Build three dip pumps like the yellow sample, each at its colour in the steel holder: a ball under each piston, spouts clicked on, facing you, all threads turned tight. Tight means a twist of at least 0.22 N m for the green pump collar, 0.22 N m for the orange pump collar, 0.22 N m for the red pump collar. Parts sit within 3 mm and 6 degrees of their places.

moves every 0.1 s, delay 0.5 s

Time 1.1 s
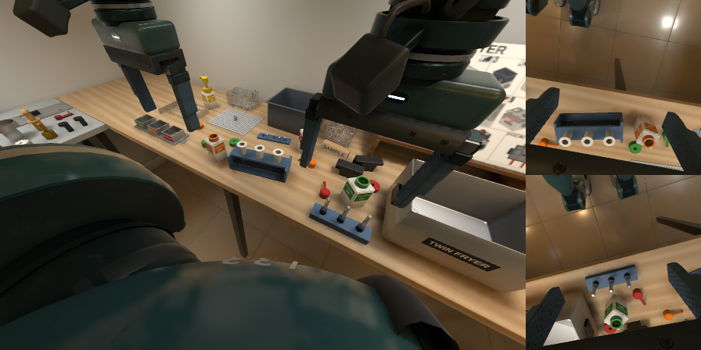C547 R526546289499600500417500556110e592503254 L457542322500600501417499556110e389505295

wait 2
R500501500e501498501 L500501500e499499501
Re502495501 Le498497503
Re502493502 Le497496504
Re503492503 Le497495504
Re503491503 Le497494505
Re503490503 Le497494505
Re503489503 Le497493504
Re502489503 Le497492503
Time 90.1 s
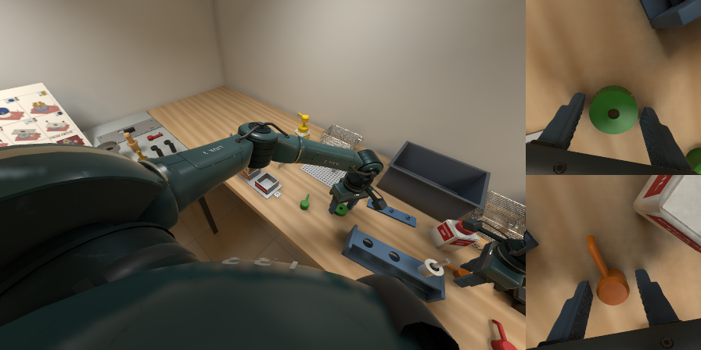C547 R632637280500600499580501560038e624550212 L566636333500600500402500479051e494561328

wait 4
R493486504500497500500 L494485505500495500500
R485471509500494500500 L485470511500490501500
R475462515500490500500 L475462519500485500500
R467461520499486500500e499482513 L466463524500480500500
R460467524499483500500e497484521 L460468529500476501500
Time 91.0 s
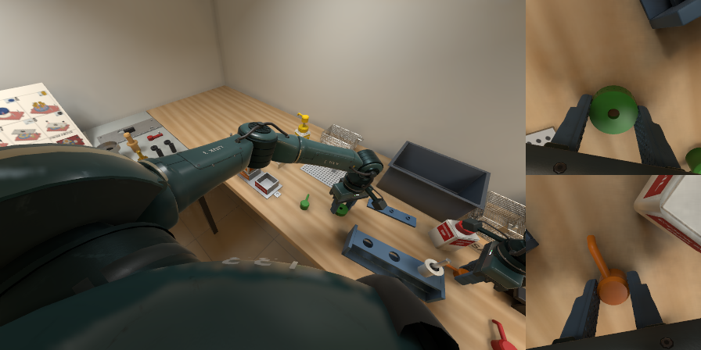C547 R632637280500600499580501560030e624550212 L566636333500600500402500479046e494561328

R455475527500481500500e494490529 L456474531500474501500
R453480529500480500500e492493532 L455476533500473500500
R452483530500480500500e489494536 L455476533500473500500
R452484530500480501500 L455477533500473501500
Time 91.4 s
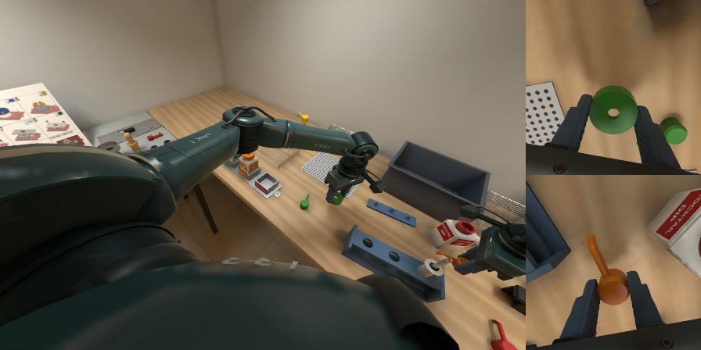C547 R622622286500600499570501571030e624543215 L556621341500600501410500457046e482553337

R452484530500480501500 L455477533500473501500
R452484529500480500500 L455477533500473500500
R452484530500480500500 L455478532500473500500
R452484530500480500500 L455477532500473500500
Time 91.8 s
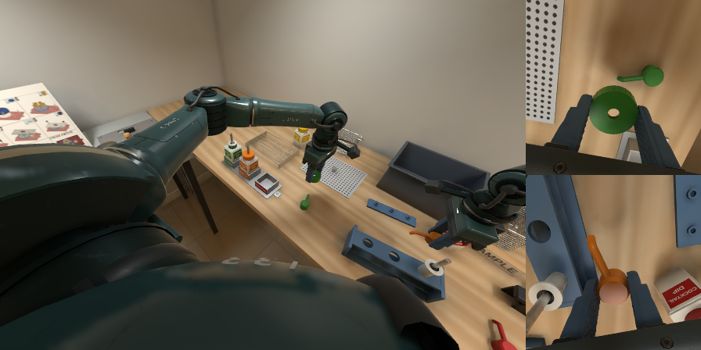C547 R602613299501600498546501589030e621540229 L537610355500600501434501425046e462548343

R453484530500480500500e470492536 L457478531500474500500
R453484529500480501500e466492536 L466482525500479500500
R452484530501480501500 L476488518500485501500
R453484530501480500500 L488494509500493501500
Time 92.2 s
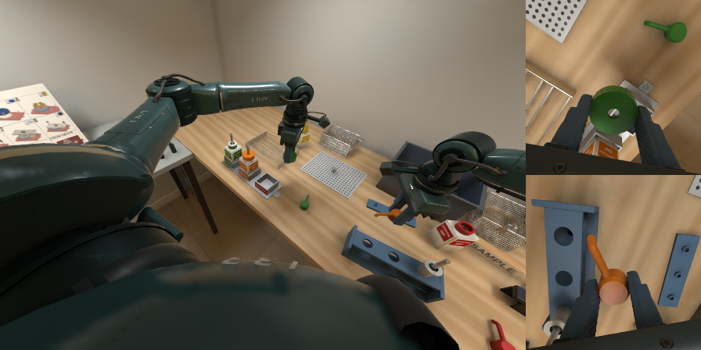C547 R581606312500600498517502599030e612538246 L517601370500600501471501404046e446543343

R455484528500481500500 L497498503500498500500
R463488523500485500500 L500500500
R474492516501489500500
R488496508
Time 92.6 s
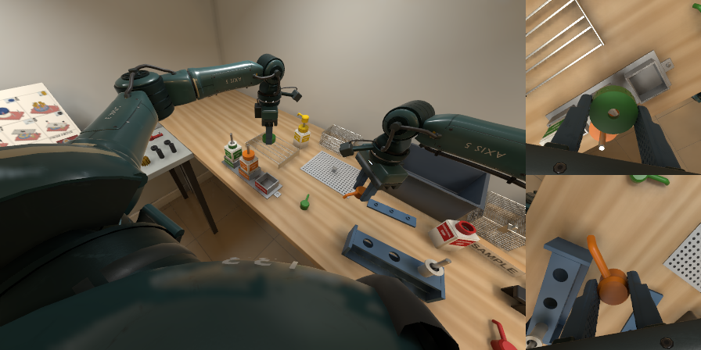C547 R560598326500600498486502599030e597534262 L501592381500600500503500400046e437540342

R497498502
hold
L500500500
hold
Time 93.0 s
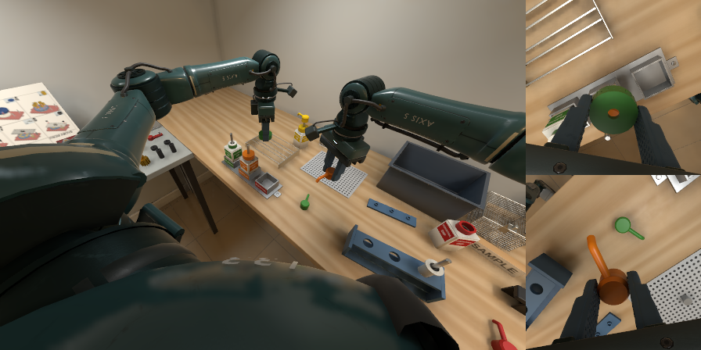C547 R543593336500600498463502593030e581533272 L501592382500600500505500400046e437540342

B501503502
B502508505
B504514508
R499501501499499500500 B506519511
B507524514
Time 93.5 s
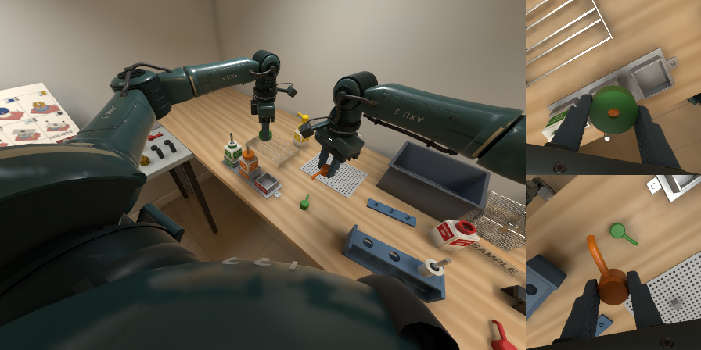C547 R543592336500600499462501593030e580533272 L500592382500600500504500400046e436540342

R499500501500500500500 B508528517
B509531519
B509533520
B510535520
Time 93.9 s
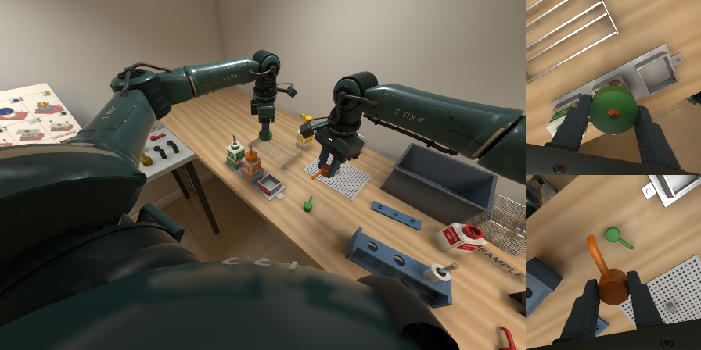C547 R543592337500600499462501593030e579533274 L500592382500600500504501400046e435540343

B510536521
B510535521
B509533520
R501500499 B509531519
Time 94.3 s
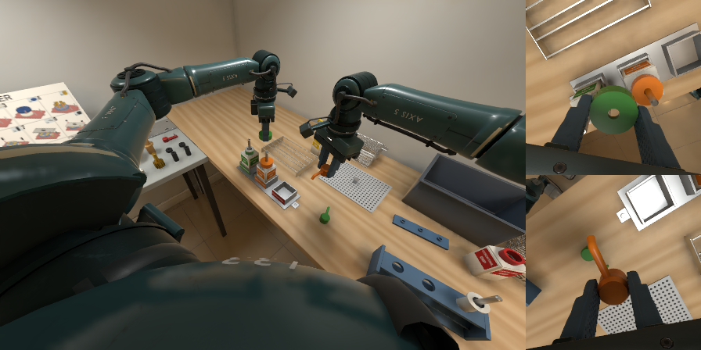C547 R542592337500600498462501592030e578533274 L500592382500600500504500400046e434540343

R501500499 B508528517
B507524514
B506520511
B504515509
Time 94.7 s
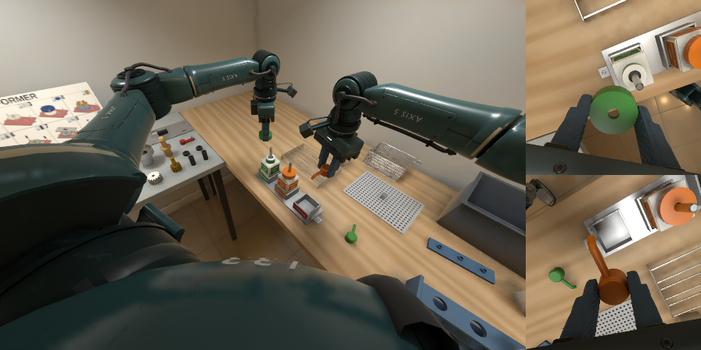C547 R542592337500600498462502592030e579533274 L501592382500600500504500400046e435540343

B502509506
hold
hold
hold
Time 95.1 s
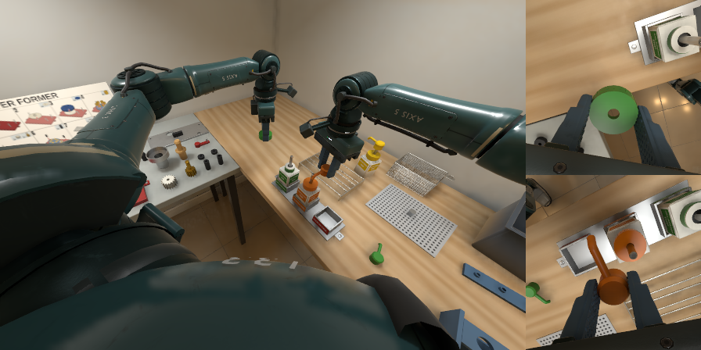C547 R543592336500600498462502592030e579533273 L501592381500600500504500400046e436540342

hold
hold
hold
hold
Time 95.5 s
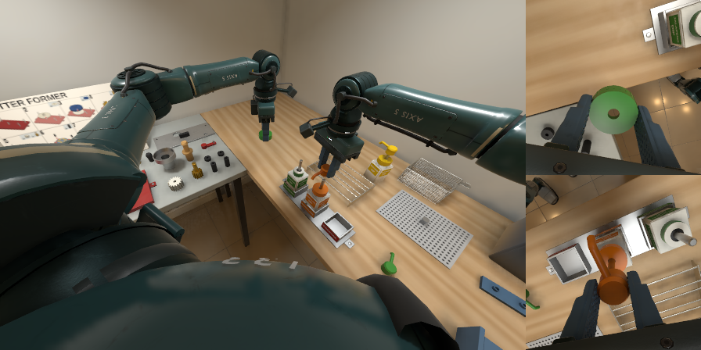C547 R543592336500600498462502592030e580533272 L501592382500600500504500400046e437540342

R500510499
R500519499
R501518499501500500500
R501511500
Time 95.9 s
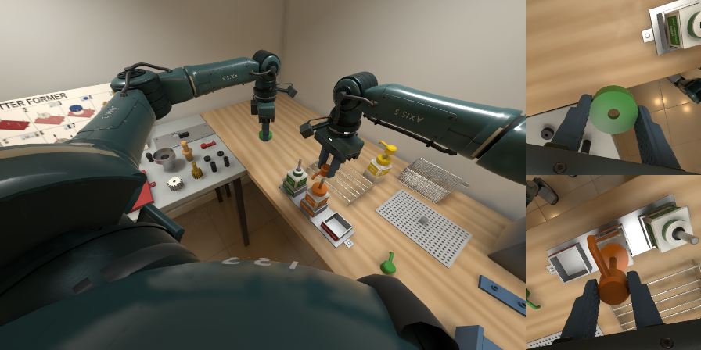C547 R543592336500600498462501592030e580533272 L501592382500600500504500400046e436540342

R500505500
hold
hold
hold
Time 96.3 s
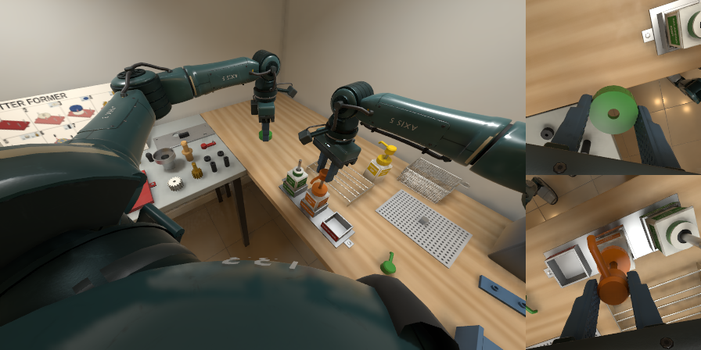C547 R543598336500600499462501592030e581536272 L500592382500600500504500400046e436540342

R500506500
R500512500
R500515500
R501517500
R501516500
hold
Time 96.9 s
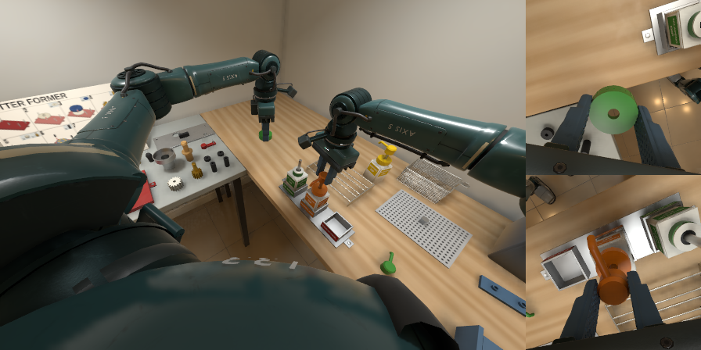C547 R543599336500600499462501592030e581537272 L500592382500600500504500400046e436540342

R500508500
R500503500
R500502500
hold
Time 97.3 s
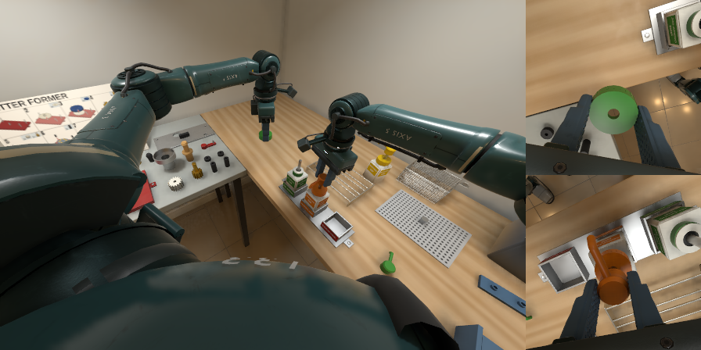C547 R543602337500600500462500592030e581538273 L501592382500600501504501400046e437540342

hold
hold
R500502500499500500516
hold
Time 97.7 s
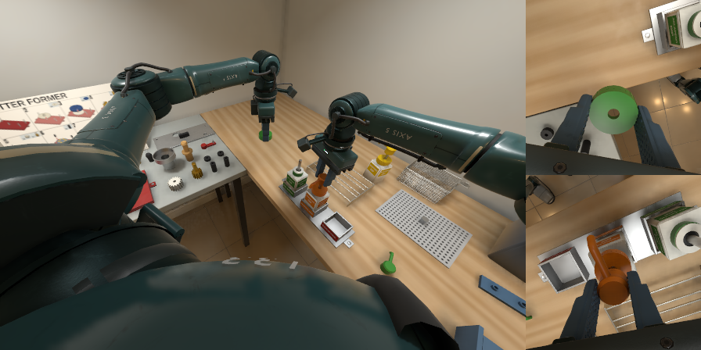C547 R543601336500600499462501592030e581538272 L500592382500600500504500400046e436540342

hold
hold
hold
hold
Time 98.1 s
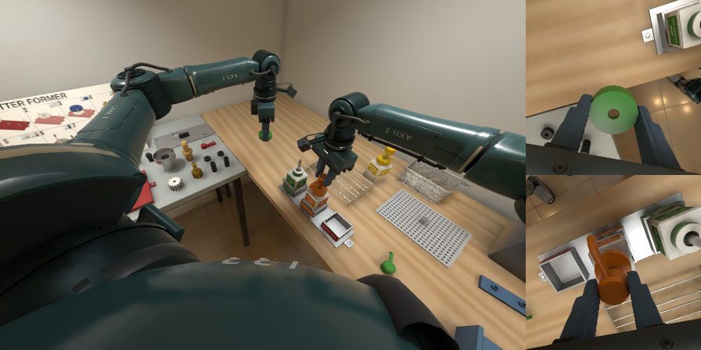C547 R543602336500600499462501592036e581538272 L500592382500600500504500400046e436540342

R500484500 L509494492500489500500
R501469498500500500508 L519487484500477500500
R506468493 L526485478500469501500
R512477485500501500500 L530490475499464501500
R521490473 L532497474500462501500
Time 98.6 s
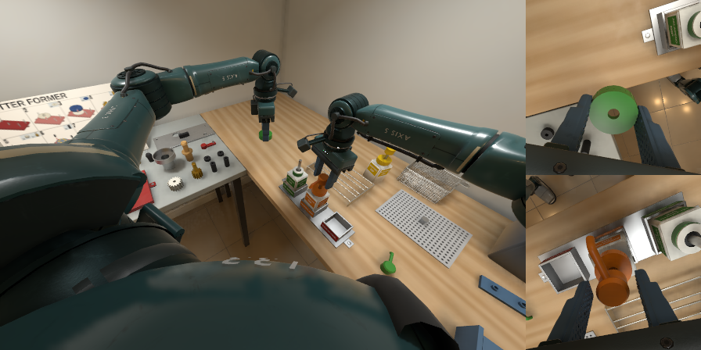C547 R543602336500600499462501592046e580538272 L500592382500600500504500400046e436540342

R530501462500501500500 L532505473500462500500
R535506455500502500500 L532514473500461500500
R536507453 L530520475500462500500
R536506454499502500500 L524521480500470500500
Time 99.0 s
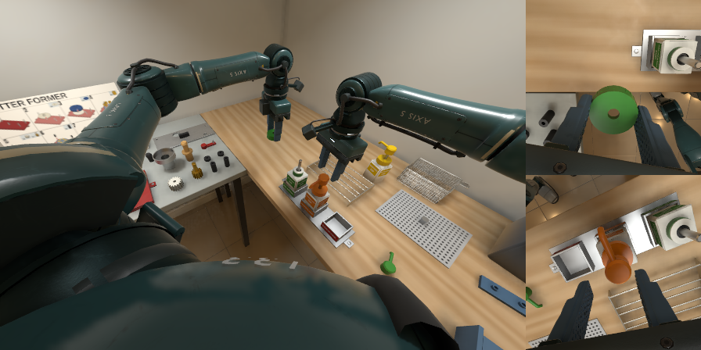C547 R545590333500600499462501593046e585532270 L511587373499600500547501412045e442538343

R536506454 L517517486500479500500
R535507454500501500500 L509509493500489500500
R535507453500502500500e528502449 L502503497500496500500
R536507453499502500500e523499447
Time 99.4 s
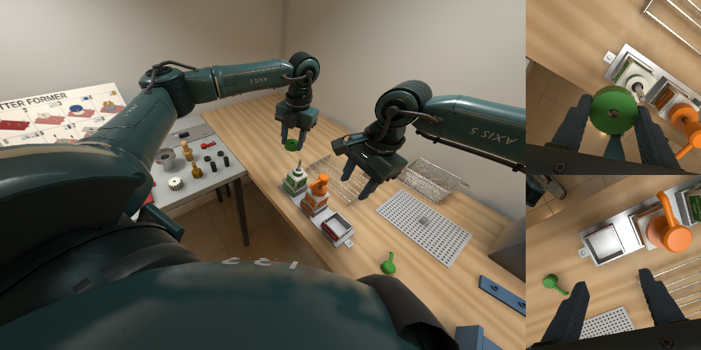C547 R559591315500600500464500593054e604531255 L525592361499600501587501451045e451540344

R536506454e519501444
R536505454499502500500 L500499501
R535504455
R535504455499502500500
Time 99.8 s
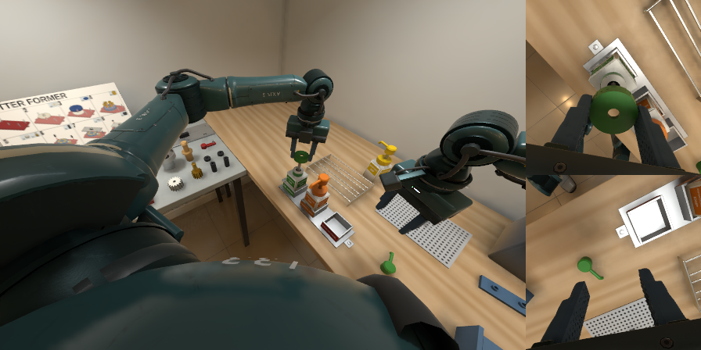C547 R575594294500600500467500594054e618532233 L529596357499600501595501470046e455542344

R535504454
R535504454500501500500
R535503455500502500500
R536502455
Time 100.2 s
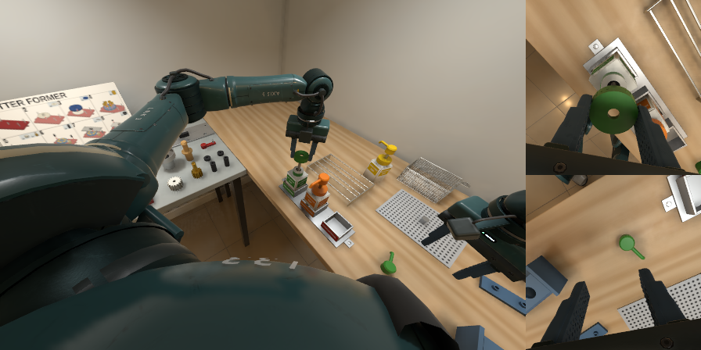C547 R590595274500600500469501595054e625533207 L529596357500600501595501470046e455542344

R535502455500502499500
R535503455
R536503455499502500500
R536503456
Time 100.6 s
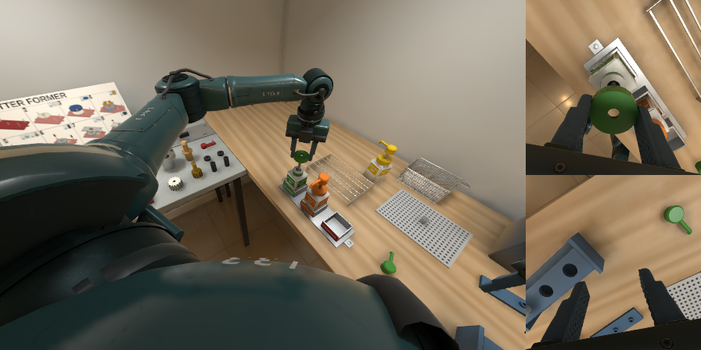C547 R606597253500600500471500596054e622537180 L529596357500600501595501470046e455542344

R534503458500501499500
R527502465500501499500e481506478
R519501476500501500500e488506487 Le500497499
R510500488
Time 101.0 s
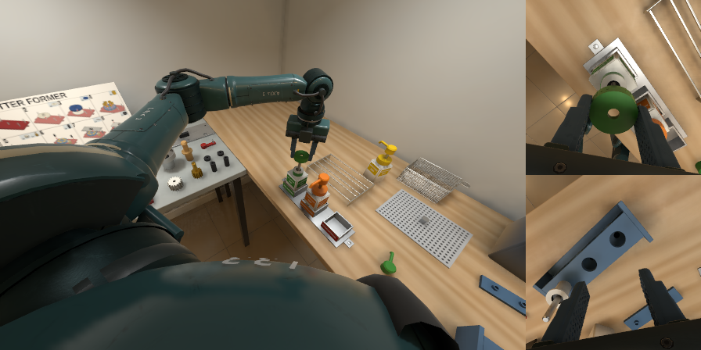C547 R622598233500600499474501597054e612541159 L529596357500600501595501470046e455542344

hold
hold
hold
hold
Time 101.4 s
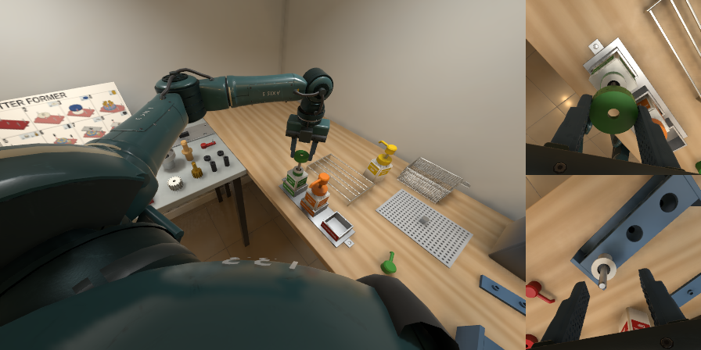C547 R633598217500600499475501597054e604543148 L529596357499600501595501470046e455542344

hold
R500511500 L500507500
R501522499 L501514501
R501526500 L501515501
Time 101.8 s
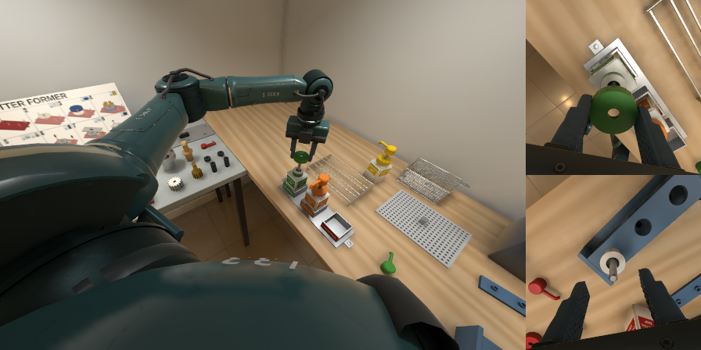C547 R634599216500600499475501597054e603543148 L529596357500600501595501470046e455542344

R500525500 L500511501
R500522500
R500519500 L500501500
R500511500
hold
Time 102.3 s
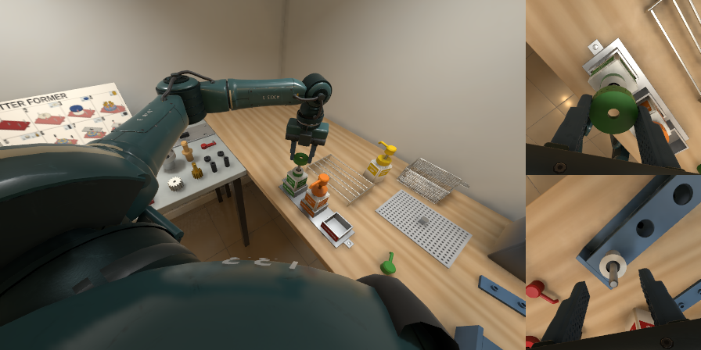C547 R634605216500600499475501597054e604543148 L530600357500600501595501470045e456544343

R500500500
hold
R500500500500500500479
hold
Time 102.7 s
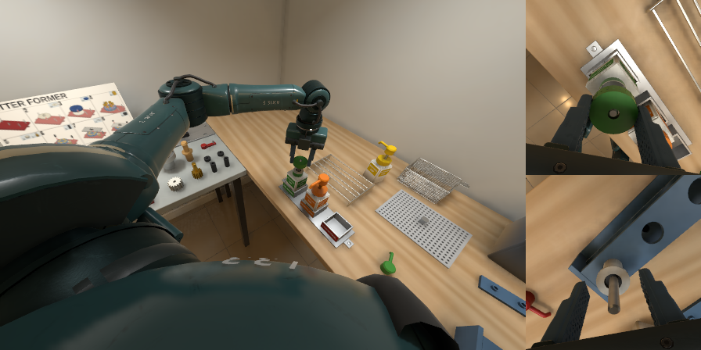C547 R634614216500600499475501597054e605542149 L530602357500600501595501470045e456545343

hold
hold
hold
hold
R500483500500500500497 L500509500
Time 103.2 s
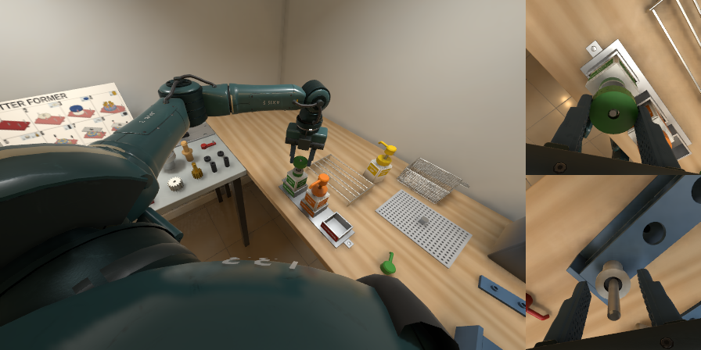C547 R634615216500600499475501597042e605542149 L530602357500600501595501470045e456545343

R501466500 L500518500
R504459501e498503498 L499522500
R510460503e503503503 L500520500500503500500
R527469510 L500512500500522500500
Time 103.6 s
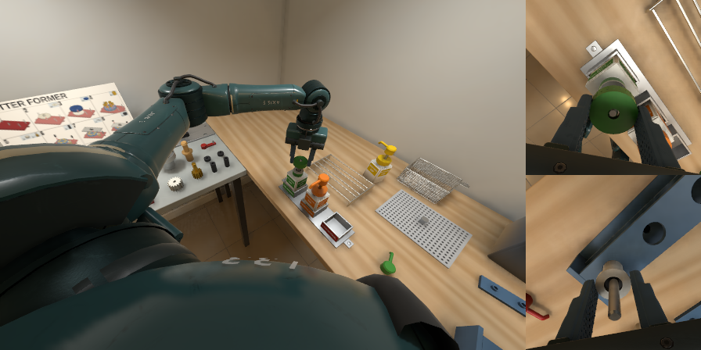C547 R634615216500600499475501597036e605542149 L530602357500600501595501470045e456545343

R543480517 L500504500500542500500
R551485521 L500503500499551500500
R554485522 L500503500499554500500
R555486522 L500503500500554500500
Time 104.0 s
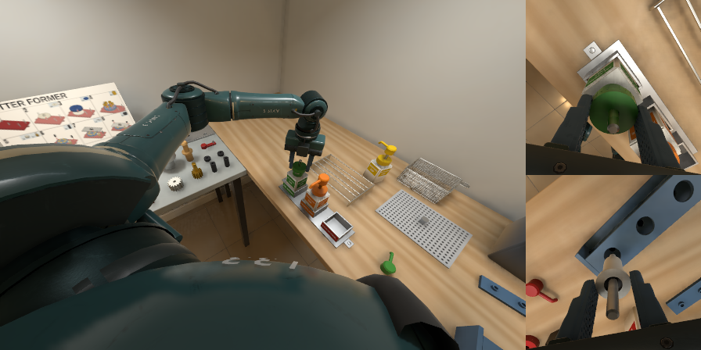C547 R636598217500600499475501597036e604543149 L530610357499600501595501468046e456548343

R554490521 L500503500500554500500
R543498517 L500503500499554500500e500497500
R530505512 L500503500499554500500
R516505506 L500503500500554500500
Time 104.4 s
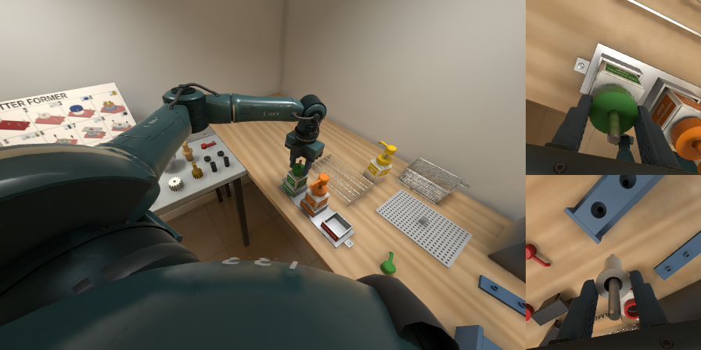C547 R657590225499600499476501597036e615540163 L529611358499600501551501414045e456548343

R506503502 L500503500500553500500
R501501500 L500503500499553500500
R500500500500500499500 L500503499499554500500
L500503499499554500500
